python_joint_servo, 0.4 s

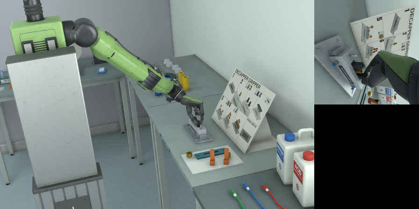R joints 1 44 51 -85 60, 188 -647 75, -67 3 -74, 0 -100 -3, 4, tips 15 33 124, 16 59 125, 7 45 63, -10 43 56. Torso joints 922. Base. Camera -1592 -65 979, 90 -20 -39, -25 -96 -10
arm.servo_j([0.020, 0.773, 0.888, -1.475, 1.055])
arm.gripper.move(0.004)
arm.move_thumb(0.015, 0.033, 0.124)
arm.move_index(0.016, 0.059, 0.125)
arm.move_middle(0.007, 0.045, 0.063)
arm.move_ring(-0.010, 0.043, 0.056)
torso.move(0.922)
base.move(0.000, 0.000, 0.000)

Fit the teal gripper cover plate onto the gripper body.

arm.gripper.move(0.012)
arm.move_thumb(0.015, 0.028, 0.124)
arm.move_index(0.015, 0.065, 0.125)
arm.move_middle(0.007, 0.045, 0.069)
arm.move_ring(-0.010, 0.040, 0.063)
